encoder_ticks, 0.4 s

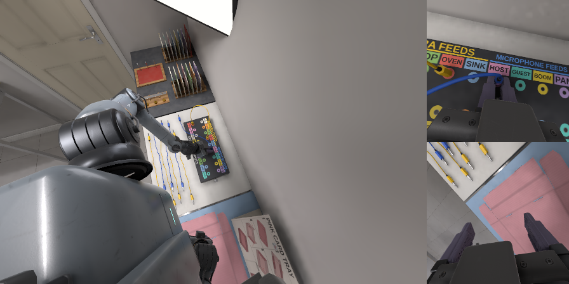R joints -48 14 -32 132 -20 -90 -1, 39 -53 227, -22 17 -96, 78 -57 -28, 94. L joints -4 58 -70 92 26 -21 60, 305 344 72, 63 -8 -77, -13 -99 -1, 14. Torso joints 707. Head 64 68. Camera 185 51 995, 16 34 -93, 90 -44 0
1502,2207,1681,3546,1817,1028,2036,94,2004,2702,1257,3098,2343,1807,2734,14,707,2776,2822

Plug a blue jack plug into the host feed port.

1501,2207,1680,3548,1817,1026,2036,94,2003,2705,1259,3099,2341,1808,2735,30,706,2775,2822
